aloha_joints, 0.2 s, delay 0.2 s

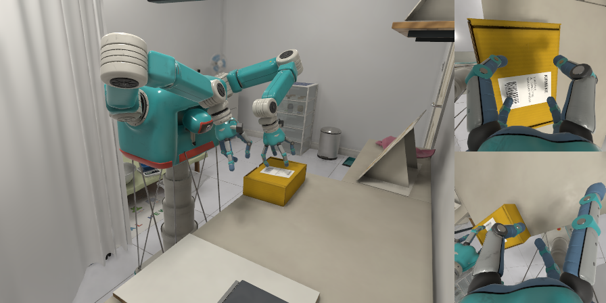R joints 113 63 -96 136 -100 58 87, 383 -119 1000, 38 23 -90, -88 -22 -42, 27, tips 0 -20 124, 94 0 111, 0 20 123, -96 0 108. L joints 110 40 -103 117 -93 77 144, 411 140 919, 25 27 -93, 64 68 36, 97, tips 0 54 124, 54 0 123, 0 -56 123, -54 0 124. Torso joints 406. Base. Camera 804 -855 1327, -51 79 -34, 84 55 2
[1.921, 0.693, -1.806, 2.038, -1.616, 1.340, 2.510, 0.77, 0.000, 0.054, 0.124, 0.054, 0.000, 0.123, 0.000, -0.056, 0.123, -0.054, 0.000, 0.124, 1.973, 1.092, -1.668, 2.381, -1.742, 1.007, 1.513, 0.21, 0.000, -0.020, 0.124, 0.094, 0.000, 0.111, 0.000, 0.020, 0.123, -0.096, 0.000, 0.108, 0.406, 0.000, 0.000, 0.000]

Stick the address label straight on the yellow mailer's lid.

[2.006, 0.876, -1.794, 2.080, -1.535, 1.376, 2.355, 0.76, 0.000, 0.054, 0.124, 0.054, 0.000, 0.123, 0.000, -0.055, 0.123, -0.054, 0.000, 0.124, 1.974, 1.090, -1.668, 2.381, -1.743, 1.007, 1.514, 0.21, 0.000, -0.020, 0.124, 0.096, 0.000, 0.108, 0.000, 0.021, 0.123, -0.096, 0.000, 0.109, 0.407, 0.000, 0.000, 0.000]
